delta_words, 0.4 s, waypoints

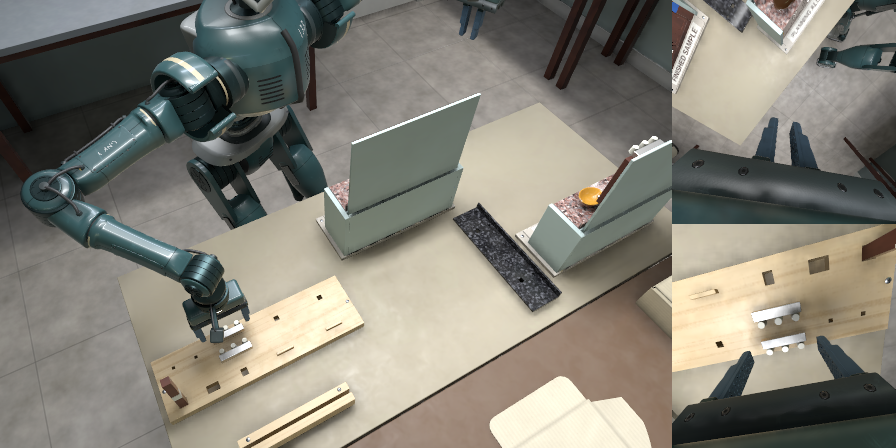R -237 966 440, 0 100 0, -88 0 -48, 88. L 314 658 1045, -1 100 0, -81 0 59, 18. Base. Camera 1039, 0 81 59, 100 0 0

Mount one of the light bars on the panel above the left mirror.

R left 1 down 39 away 3 L right 0 B500500500
